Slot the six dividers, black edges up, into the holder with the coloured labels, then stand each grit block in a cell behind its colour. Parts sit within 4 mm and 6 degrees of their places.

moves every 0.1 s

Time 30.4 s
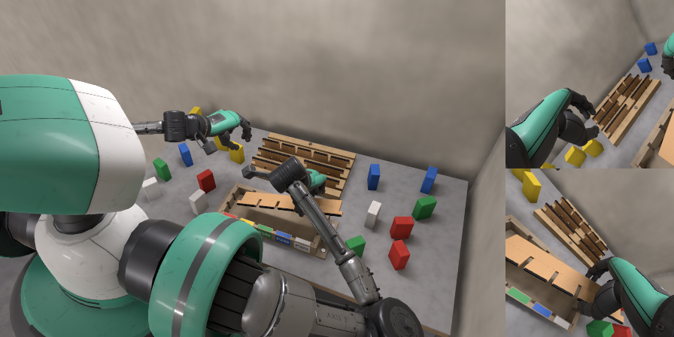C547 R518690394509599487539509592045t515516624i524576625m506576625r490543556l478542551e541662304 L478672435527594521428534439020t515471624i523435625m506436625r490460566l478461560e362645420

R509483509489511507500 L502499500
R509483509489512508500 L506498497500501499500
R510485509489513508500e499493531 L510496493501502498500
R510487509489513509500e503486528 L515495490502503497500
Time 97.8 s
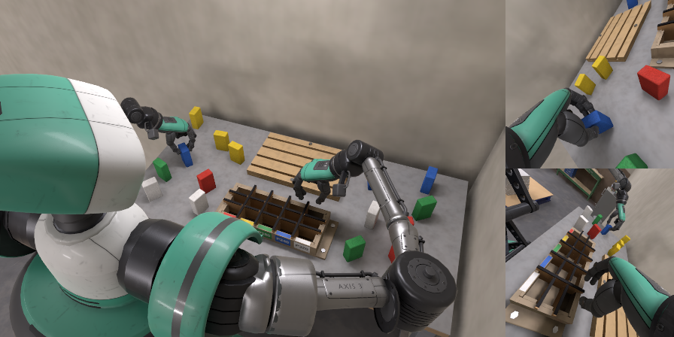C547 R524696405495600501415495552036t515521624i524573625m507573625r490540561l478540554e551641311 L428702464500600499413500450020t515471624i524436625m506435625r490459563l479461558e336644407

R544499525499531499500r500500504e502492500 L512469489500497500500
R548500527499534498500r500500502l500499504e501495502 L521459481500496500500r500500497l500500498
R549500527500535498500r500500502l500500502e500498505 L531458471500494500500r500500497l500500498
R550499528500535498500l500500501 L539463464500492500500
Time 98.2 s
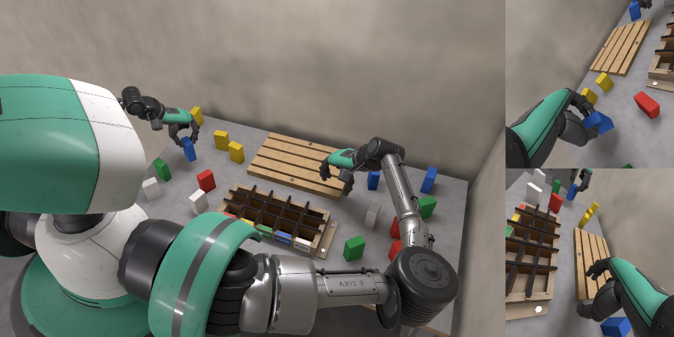C547 R543696415497600501446498584057t515511624i524583625m507583625r490540565l478539559e551639312 L435688457501600499416500445020t515471624i524436625m506435625r490459560l479460555e337641409

R550500528500535498500 L544477459499490500500r500499497l500499498
R549501528499535498500 L545489457499490500500
R546501527499533498500 L546496457499490500500
R542501524499530498500 L546498457500490500500r499499498l500499498e545515516
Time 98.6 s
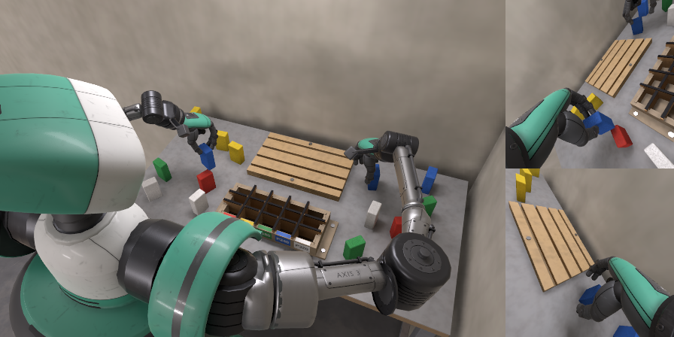C547 R561696424499600500486499599057t515511624i524583625m507583625r490540566l478539559e550639320 L451682441500600499424500435020t515471624i524436625m506435625r490459558l479459553e350646415

R531504517499522498500 L546500457500490500500e551514515
R519506511500514499500 L545500457500490500500e555514511
R508505505500507499500 L545500456500490500500e560514506
L545500456500491500500e563511502
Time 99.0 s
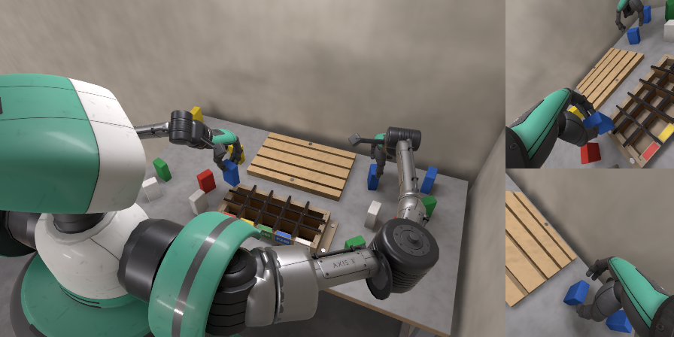C547 R572698431500600499514501599057t515511624i524583625m507583625r490540566l478539559e548639326 L471681421501600499435499424020t515471624i524436625m506435625r490458556l478458551e372652419

L545502456500491500500e565510496
L545504457500490500500e565509490
L546505457500490500500e565506484
L545506457500490500500e562504479
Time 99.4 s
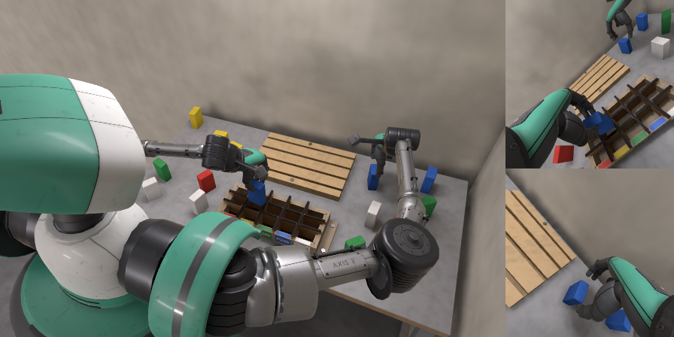C547 R572698431500600499515501599057t515511624i524583625m507583625r490540566l478539559e548639326 L487683405501600499445499416020t515471624i524436625m506435625r490458556l478458551e399655415

L542505460500491500500e556503476
L537505464500492499500e547496478
L526504474500495499500e533488487
R500499500 L516502484500497499500e520484495
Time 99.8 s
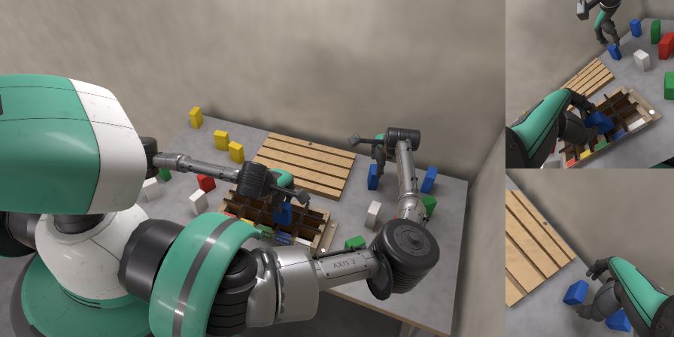C547 R572698431500600499515501599057t515511624i524583625m507583625r490540566l478539559e549639326 L503685389501600499456499410020t515471624i524436625m506435625r490458556l478458551e418654407

L507501493e509490499
hold
hold
hold
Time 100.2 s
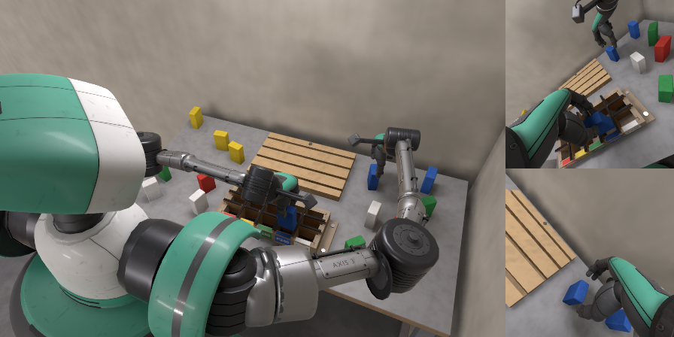C547 R572698431500600499515501599057t515511624i524583625m507583625r490540566l478539559e548639326 L506686387501600499457499410020t515471624i524436625m506435625r490458556l478458551e421651406

R499501500t500502500i500497500m500497500 L499501501501499501500
R499503500t500505500i499498500m500498500 L498503501502498501500e502494502
R499507499t500502500i500498500 L498509501e501490504
R499509499501499500500t500504500i500498500m500498500 L499515501e499491505
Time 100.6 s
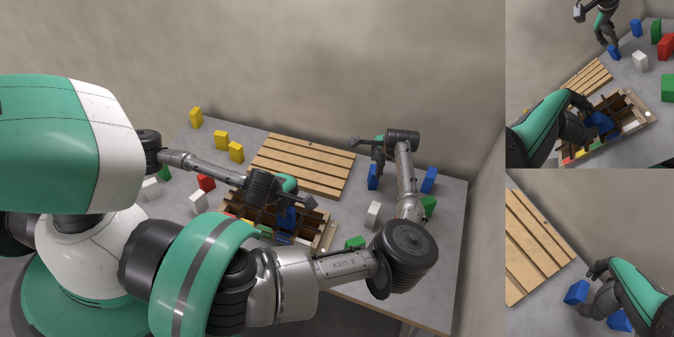C547 R572699430500600499515501599052t515514624i524581625m507581625r490540566l478539559e548640326 L505687387500600501459501409020t515471624i524436625m506435625r490458556l478458551e421649407

R499510499t500499500i500499500m500499500 L499524501e498499502
R499510499 L499529500
R499508500 L499525500
R500505501 L500517499
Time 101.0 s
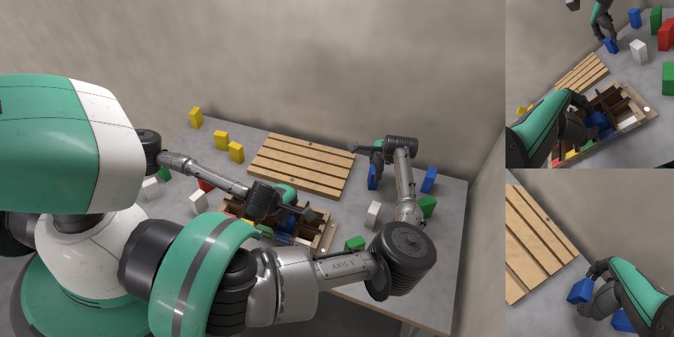C547 R572703430500600500514500599052t515514624i524580625m507580625r490540566l478539559e548641325 L505697387500600500459501409020t515471624i524436625m506435625r490458556l478458551e420651407

L500509499t500489497m500506498r500499500
hold
hold
R500500500
hold
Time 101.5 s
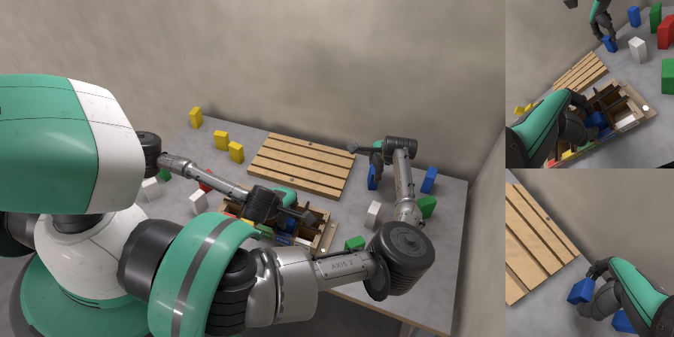C547 R572704430500600500514500599052t515513624i524580625m507580625r490540566l478539559e548641326 L505699387501600501459501409020t514471624i523436625m506435625r490457556l478458551e420651407

Rt500505500i500495500m500495500 L499502500t500494498i500503499m500503499
R500501500 L499501500t501500500i500499500m500500501
Ri500495500m500495500 Lt500501500m500499500
Rt500504500i500495500m500495500 L499500500t500501500i500498500m500498500
